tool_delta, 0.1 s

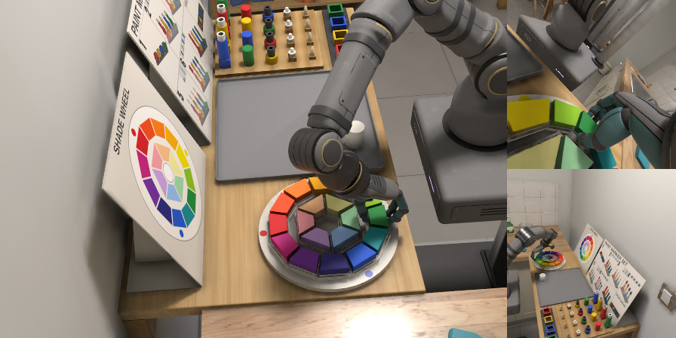R 144 830 631, 0 100 0, 100 0 5, 25, tips 13 20 104, 18 58 105, 3 58 105. Base. Camera 865, -6 74 67, 100 8 0

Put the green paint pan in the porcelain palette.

R500500500500500500501t500499500i500501500m500501500 B500500500
